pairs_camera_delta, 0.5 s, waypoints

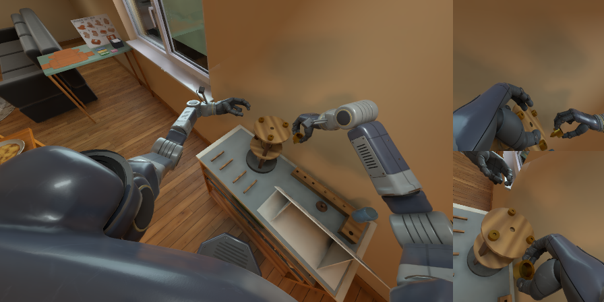R 301 -64 626, 0 58 82, -18 -80 57, 31, tips 16 22 124, 24 67 125, 6 68 125, -10 42 56, -22 42 51. L 81 -187 693, 82 47 -33, -58 67 -47, 44, tips 14 -17 124, 24 -76 125, 6 -76 126, -10 -41 66, -21 -39 59. Base. Head 23 55. Camera 841, 0 -57 -82

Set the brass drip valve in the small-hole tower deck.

R: position x=-72 y=-90 z=+17 rotation rx=+0.2 ry=+3.4 rz=+5.0 grip=-15 thumb thumb_x=+1 thumb_y=+15 thumb_z=-3 index index_x=-1 index_y=-5 index_z=-2 middle middle_x=+0 middle_y=-7 middle_z=-2 ring ring_x=+0 ring_y=+0 ring_z=+0 little little_x=+1 little_y=+0 little_z=+0 | L: position x=-1 y=+0 z=+0 rotation rx=-0.1 ry=+0.0 rz=+0.0 grip=-1 thumb thumb_x=+0 thumb_y=+0 thumb_z=+0 index index_x=+0 index_y=+0 index_z=+0 middle middle_x=+0 middle_y=+0 middle_z=+0 ring ring_x=+0 ring_y=+0 ring_z=+0 little little_x=+0 little_y=+0 little_z=+0 | base forward=+0 left=+0 turn_left=+0.0
